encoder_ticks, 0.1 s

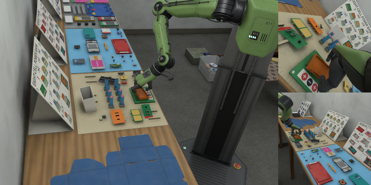R joints -53 66 120 -69 93, 218 -471 30, -20 -18 -96, 71 -70 -1, 32, tips 16 14 108, 16 79 109, 6 43 74, -10 40 66. Torso joints 769. Base. Camera 1406 -114 922, -77 -24 -59, -36 93 10
1450,2793,3416,1263,3108,32,16,14,108,16,79,109,6,43,74,-10,40,66,769,0,0,2048

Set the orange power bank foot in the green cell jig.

1468,2766,3402,1270,3074,32,15,14,109,16,79,109,7,43,74,-10,40,66,769,0,0,2048
